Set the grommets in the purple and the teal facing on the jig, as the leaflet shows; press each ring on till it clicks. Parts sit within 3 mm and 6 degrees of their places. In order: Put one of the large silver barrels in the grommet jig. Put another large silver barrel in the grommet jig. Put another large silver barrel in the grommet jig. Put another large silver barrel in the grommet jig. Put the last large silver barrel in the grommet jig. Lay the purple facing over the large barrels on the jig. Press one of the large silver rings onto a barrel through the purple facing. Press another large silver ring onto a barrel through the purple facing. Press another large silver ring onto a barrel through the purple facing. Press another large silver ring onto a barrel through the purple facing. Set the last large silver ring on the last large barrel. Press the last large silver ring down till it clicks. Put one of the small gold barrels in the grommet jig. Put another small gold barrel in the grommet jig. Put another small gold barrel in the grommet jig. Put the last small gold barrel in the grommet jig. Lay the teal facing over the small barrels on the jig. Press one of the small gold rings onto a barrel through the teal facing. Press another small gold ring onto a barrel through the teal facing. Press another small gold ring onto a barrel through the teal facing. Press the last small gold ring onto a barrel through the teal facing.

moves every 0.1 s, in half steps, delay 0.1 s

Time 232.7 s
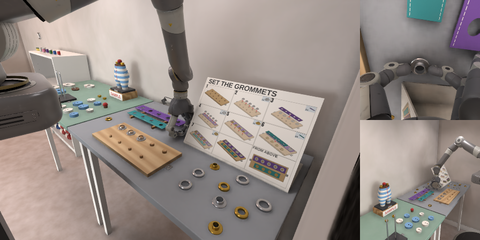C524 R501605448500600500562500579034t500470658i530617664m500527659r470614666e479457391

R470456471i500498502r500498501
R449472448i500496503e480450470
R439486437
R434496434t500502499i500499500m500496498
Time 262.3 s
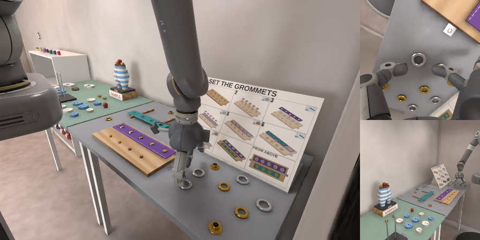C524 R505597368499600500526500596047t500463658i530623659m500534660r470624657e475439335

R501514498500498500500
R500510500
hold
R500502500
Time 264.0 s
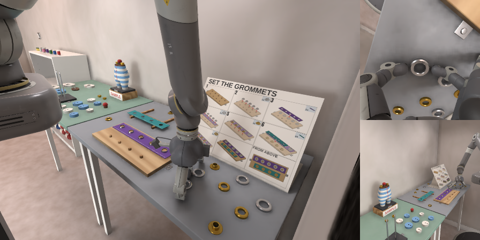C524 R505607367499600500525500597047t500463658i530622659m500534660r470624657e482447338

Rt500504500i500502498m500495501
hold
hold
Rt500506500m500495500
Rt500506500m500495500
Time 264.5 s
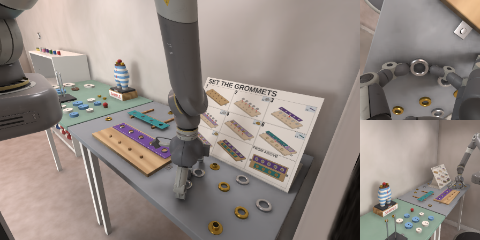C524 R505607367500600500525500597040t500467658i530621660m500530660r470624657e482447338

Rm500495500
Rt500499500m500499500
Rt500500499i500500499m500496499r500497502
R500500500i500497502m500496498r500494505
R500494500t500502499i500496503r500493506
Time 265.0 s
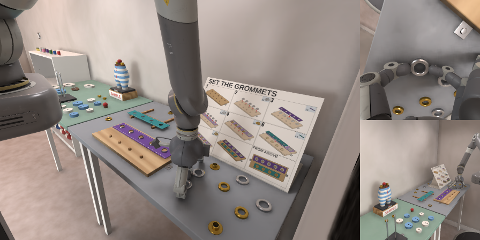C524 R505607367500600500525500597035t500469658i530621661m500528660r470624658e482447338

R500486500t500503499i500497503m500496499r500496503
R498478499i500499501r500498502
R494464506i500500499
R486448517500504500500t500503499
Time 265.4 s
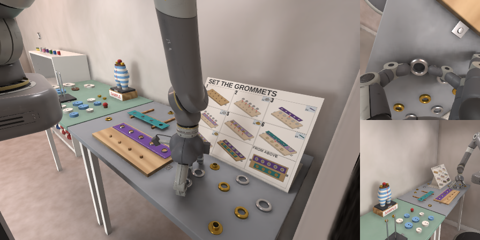C524 R505604367499600500525500597034t500469658i530615666m500526660r470614666e479443337

R471450539500510500500i500499501r500500499e469458517
R452472562500514500500i500494504r500499500e482470547
R441490579500516500500m500496499r500497502e489480575
R435498585500516500500i500499500r500493504e489484586
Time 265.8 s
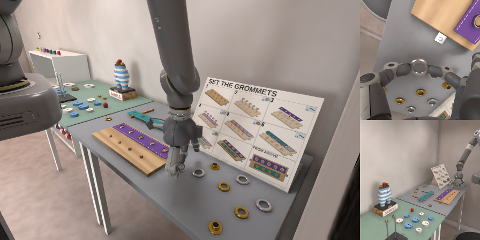C524 R497595378500600501533499594034t500469658i530611668m500526660r470613666e473435347

R432500585499514502500
R433500584499514502500
R435500585500516500500i500508494r500498501
R435500585502516501500
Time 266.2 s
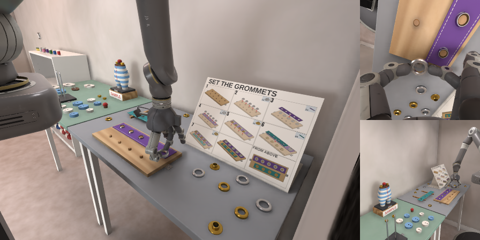C524 R484595394500600500542500591033t500469658i530606671m500526660r470606670e471433362

R434500586502514501500
R435500585500514500500
R433500584500516500500e468502572
R433500584502516501500e468506563
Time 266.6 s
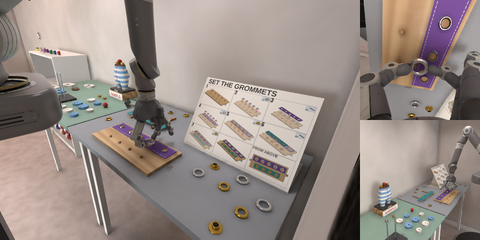C524 R470595413500600500553500585033t500469658i530607671m500526660r470606670e464433381

R436500583502514501500e467508562
R435500585502514501500e466510559
R438502580500514500500e468512555
R446504570500514500500
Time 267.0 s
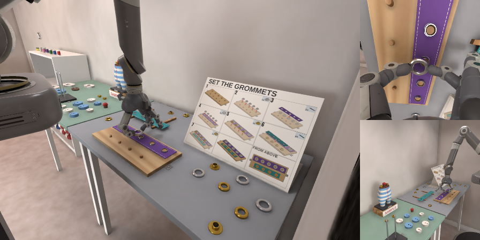C524 R453595434500600500564500577033t500469658i530607671m500526660r470606670e454435398

R460508553502510501500
R475514532502506501500
R488512514
hold
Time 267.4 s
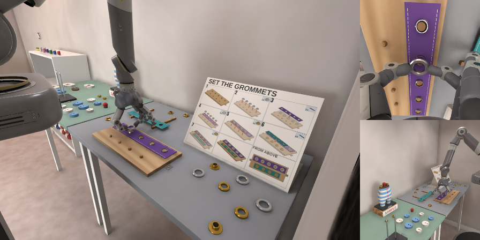C524 R446597444500600500569500572033t500469658i530607671m500526660r470606670e451437405

hold
hold
hold
R503508499t500505498i500507495m500494498r500501500
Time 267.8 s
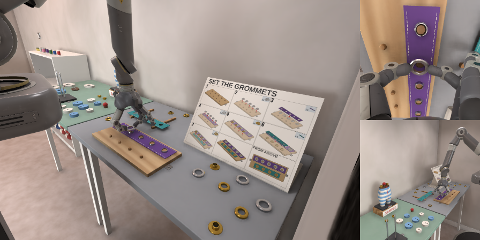C524 R445598444500600500569500572033t500469658i530607671m500526660r470606670e451438405

R504516500t500510496m500486494
R503516502t500516493i500506496m500477488r500499501
R502514501t500518491i500502498m500474486r500495503
R498514499t500519491i500499500m500473486r500494503
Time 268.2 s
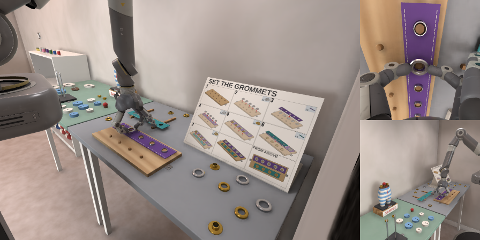C524 R446600445500600500569500572033t500470658i530610669m500526660r470607670e451440407

R500514500500502500500t500520490i500498501m500472485r500494503
R500516500i500493504r500494503
R500520500i500492505r500494503
hold
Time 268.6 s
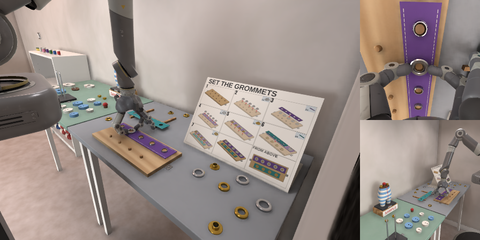C524 R446602444499600500570500572033t500470658i530609669m500526660r470600674e452441408

Rt500519492i500494503
R502508501
R502502501
R502502501i500496501m500471484r500499500
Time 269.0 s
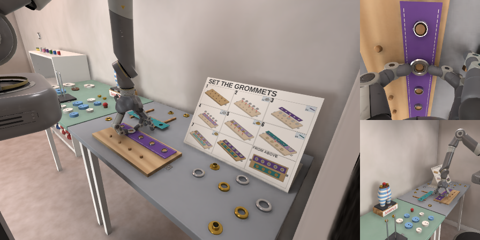C524 R446602444499600500570500572033t500470657i530599674m500526660r470596676e451441408

R502502501
Ri500496502
hold
hold
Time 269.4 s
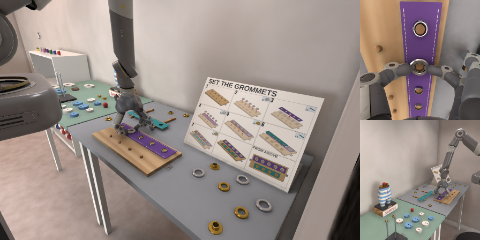C524 R446602444499600500570500572032t500470658i530596676m500526660r470595676e451441408

R502502501t500510496i500500499m500484493
R502500501t500499500i500501499m500499500
Rt500498500m500501500
R502498501t500497500m500503500
Rt500496500m500505500
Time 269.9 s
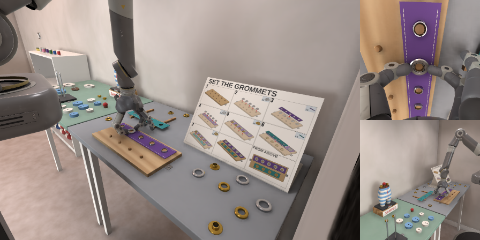C524 R446602445500600500570500572034t500469658i530595676m500526660r470595676e451441408

R500496500t500493500i500509496m500508500r500508496
R498490499t500495500i500516491m500506500r500519490
R502482497500498500500t500497500i500517490r500520489
R519474483500492500500i500516489r500519488
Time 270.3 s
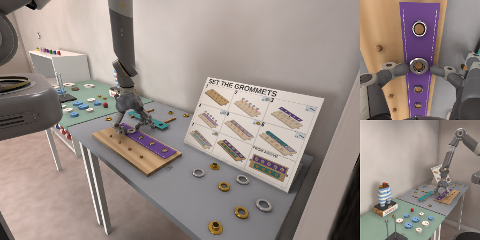C524 R446600445500600500570500572047t500464658i530606670m500533660r470607670e451439406

R538472466500484500500i500512491r500512490
R557482450500478500500i500510493r500509493
R571492437500474500500i500506495e549494436
R576498433500472500500t500501500i500504497e553500432
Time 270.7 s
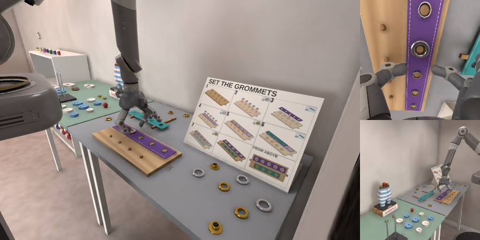C524 R455595436500600501559499581048t500463658i530622659m500534660r470623659e459435394

R578500429500472500500i500501499r500501499e550502430
R575502430498472499500e544504428
R577502431498472499500i500504496e540506426
R577500431500472500500e537508424
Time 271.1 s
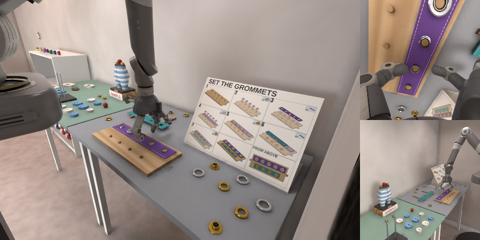C524 R470595423500600501542499591047t500464658i530622659m500534660r470624657e467436382

R577500431500474500500
R578500430498474499500i500504496
R577500431498472499500
R577500431500472500500
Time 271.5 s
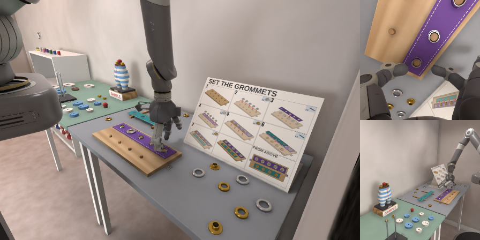C524 R490595405500600500519500598047t500464658i530622660m500534660r470624657e476438361

R580500431500472500500
R577500431498472499500
R573504434498474499500e516524428
R565510443500476500500e517528438
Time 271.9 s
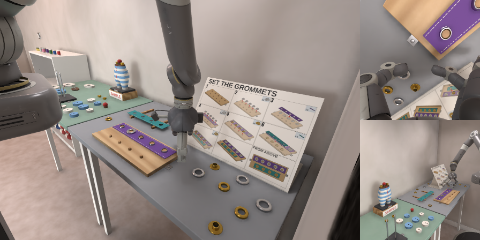C524 R505595392500600500500500600047t500464658i530622660m500534660r470625657e479442348

R554518450500480500500e515528458
R533522471499486497500e512524479
R513520489499492497500e510516494
R504510498e505506503
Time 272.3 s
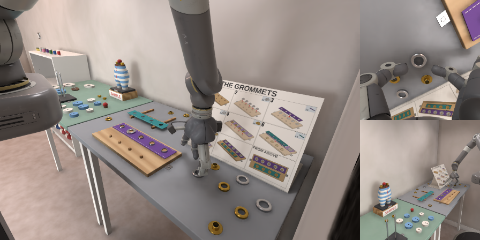C524 R516599381499600500485500599047t500464658i530622660m500534660r470625657e482448337

R501502498500498500500
hold
hold
R499510502
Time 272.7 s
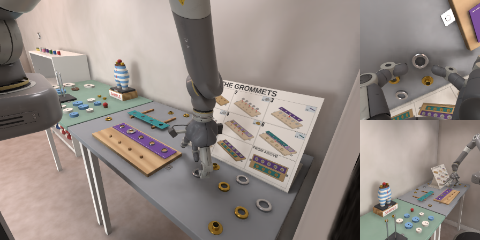C524 R517600381500600500483500598047t500464658i530622660m500534660r470625657e483449337

R497520501
R497526501
R499528502
R500524500
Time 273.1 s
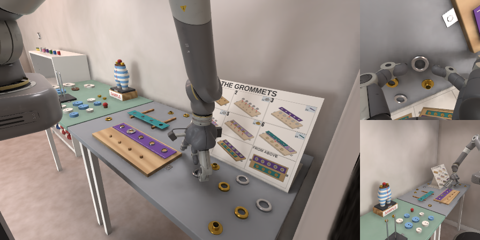C524 R516604381500600500483500598047t500464658i530622660m500534660r470625657e485452338

R500516500
R500508500i500505495
hold
Ri500505495
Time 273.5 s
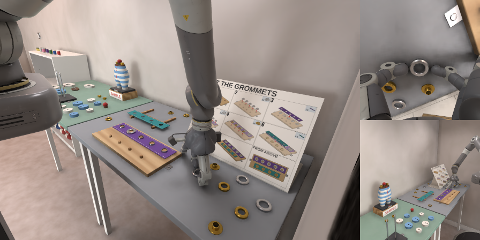C524 R516608381500600501483499599047t500464658i530623659m500534660r470625657e486454339

hold
Rt500503500i500502498m500496500
Rt500504500i500501499
Rm500495500
Rt500506500m500496500
Rm500496501
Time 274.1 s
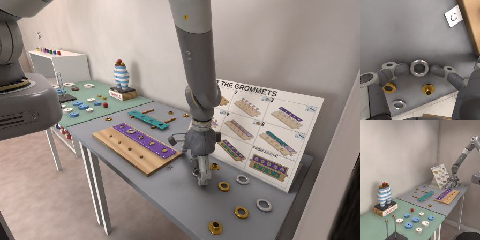C524 R516608381500600501483499599041t500467657i530624658m500530659r470625657e486454339

Rm500496501
Rt500499500i500501499m500498500r500499501
Rt500500499i500498502m500497498r500494505
Ri500495504r500493506
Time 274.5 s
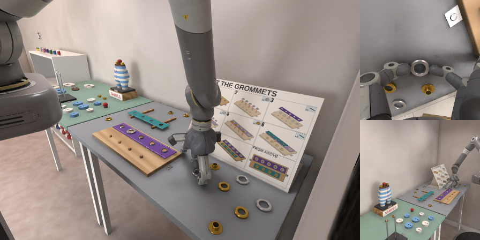C524 R516608381500600501483499599036t500469657i530623659m500528660r470623658e486454339

R501498498t500503500i500493505m500496499r500492506
R499494497i500493506r500492506
R499490497i500492506r500492506
R498484499i500492506r500492505
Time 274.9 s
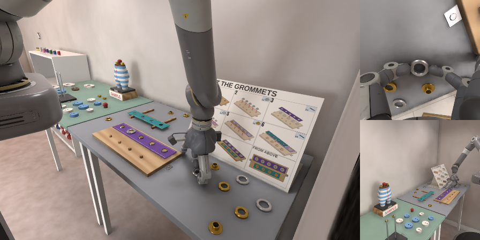C524 R517606381500600501483499599035t500469658i530619662m500527660r470614665e486453339

R498472499t500503499i500494505m500496499r500492505
R496462500500502500500i500494504r500494504
R483456513500510500500i500495503
R469460530500518500500t500502499i500499500m500497500r500499500
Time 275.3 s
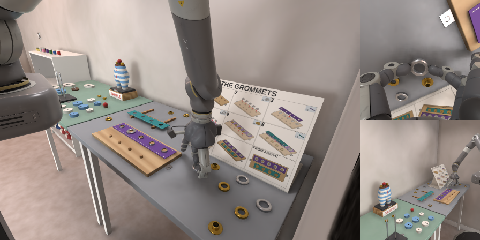C524 R516600381500600500485499599035t500469658i530612668m500527660r470607670e483449338

R453474545500524500500i500498501r500502499
R443490550499526502500i500499500m500497499r500503498
R438498554499528502500r500503498e490482554
R437500556500528500500t500503499e488484557
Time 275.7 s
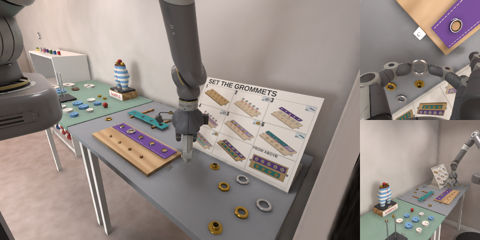C524 R505595391500600500504500600035t500469658i530609669m500527660r470608669e479442346

R436500555500528500500i500499501m500496499r500499500
R435500557499528502500i500498502r500498501
R436500558500528500500i500497502r500498502
R437500556502528501500r500498502
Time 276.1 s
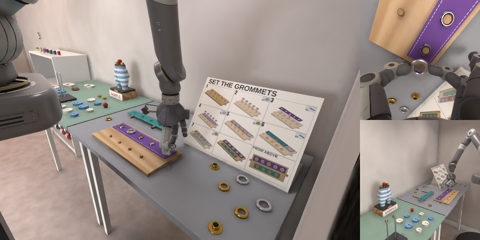C524 R491595404500600500526500597035t500469658i530608669m500527660r470607669e475438360

R436498555502526501500
R437500553500526500500
R436500558500528500500e471494562
R435500557499528502500
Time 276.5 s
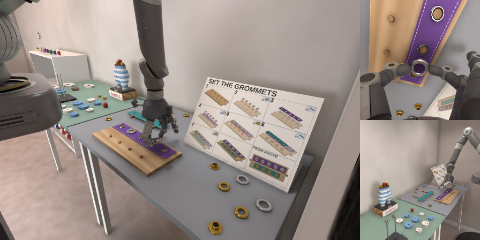C524 R477595416500600500546500589034t500469658i530606671m500527660r470606671e469436376

R439500553502526501500
R443502550502526501500
R450506543500522500500
R461510535500518500500
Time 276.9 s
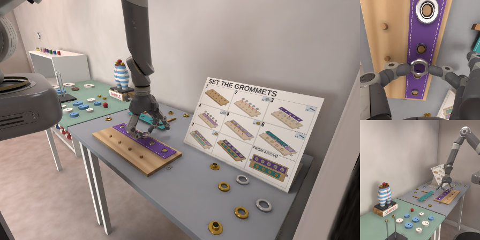C524 R464596428500600500563500577034t500469658i530606671m500527660r470606671e462435389

R476510521500512500500
R488510509502506501500
R495506504502502501500
R500502500i500501499m500497499r500501499
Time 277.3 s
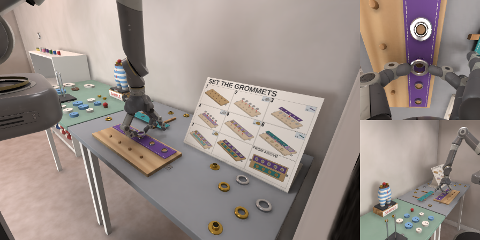C524 R459598432500600500569500572034t500469658i530606671m500527660r470606671e458436396

Ri500503499r500503498
Ri500503498
R500502500i500503498m500496498r500504497
R500508500t500506498i500500499m500492497r500501499
R500514500t500509496i500496502m500487495r500496502
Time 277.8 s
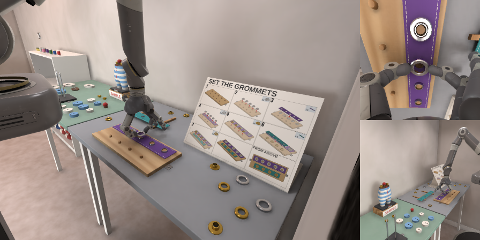C524 R459598432500600501569500572034t500469658i530609669m500527660r470609669e458437396

R500514500i500493504m500487495r500492504
R499512502t500510496m500486495r500492504
R500512500i500494504r500493504
R500512500i500493504r500495503
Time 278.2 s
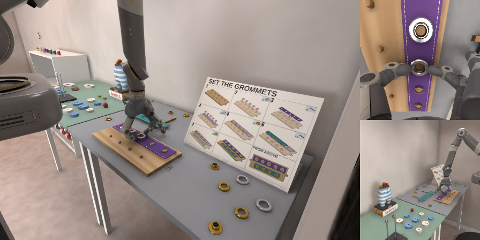C524 R459601432500600500569500572034t500470659i530603672m500527660r470602672e458439399

R502516501t500511495i500493504m500485494r500495503
R502518501t500512495m500482492r500496502
R502516501t500514494m500479490
Rt500515495m500476489r500498501
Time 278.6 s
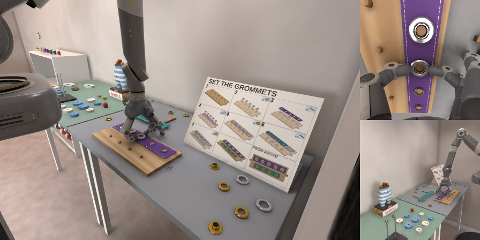C524 R459602432500600500569500572034t500470657i530596676m500527659r470596675e458440400

R502506501t500517494i500499500m500473487
R502500501t500519493m500471485
R502500501t500519492
R502500501
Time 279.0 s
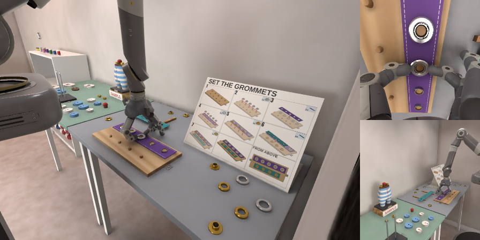C524 R459602432500600500569500572034t500470658i530594676m500527660r470595676e458439400

hold
hold
Rt500510496m500485494
R502500501t500500499m500499500
R502498501t500498500m500501500
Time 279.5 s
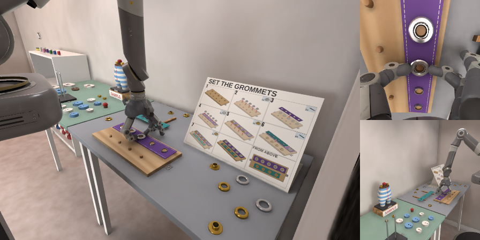C524 R459602432500600500569500572034t500470658i530594676m500527660r470595676e458439400

Rt500497500m500503500
R500498500t500496500m500505500
R500496500t500494500i500509496m500506500r500508496
R500488500i500517491m500505500r500517491
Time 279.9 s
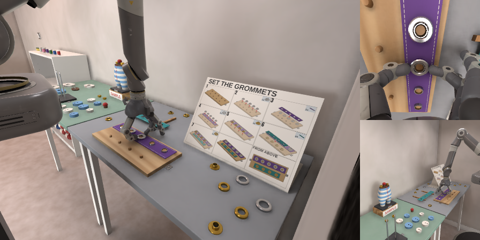C524 R459602432500600500569500572038t500468658i530594676m500529660r470595676e458439399

R501482498t500497500i500517491r500517491
R513476489498488499500t500499500i500516489r500516490
R526474483498472499500i500514489r500514489e526488451
R537482475500466500500i500511491r500511491e538496443
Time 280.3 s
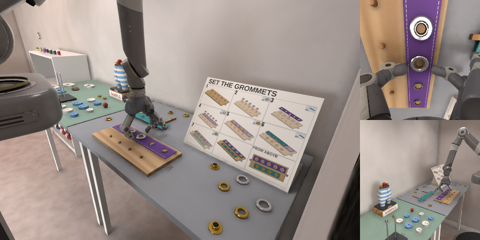C524 R460598431500600500567500575047t500464658i530613667m500534660r470613667e458436396

R545492470499466502500i500508494e536502449
R547498471499464502500r500504497e533506455
R547500471500464500500e531508455
R548500470500466500500
